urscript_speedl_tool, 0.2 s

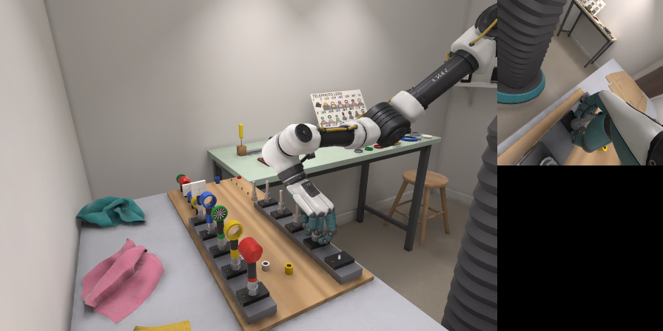R 150 398 601, -1 100 -1, 69 0 -72, 27, tips 15 26 124, 23 68 125, 6 68 125, -10 40 66, -22 39 60. Base. Camera 459, -1 34 94, 100 4 0

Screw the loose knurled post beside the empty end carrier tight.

speedl(in_tool([-0.007, 0.005, 0.000, -0.05, -0.01, -0.86]), a=5)
rq_move(183)
set_thumb([0.000, 0.000, 0.000])
set_index([0.000, 0.000, 0.000])
set_middle([0.000, 0.000, 0.000])
set_ring([0.000, 0.000, 0.000])
set_little([0.000, 0.000, 0.000])
set_base([0.000, 0.000, 0.00])
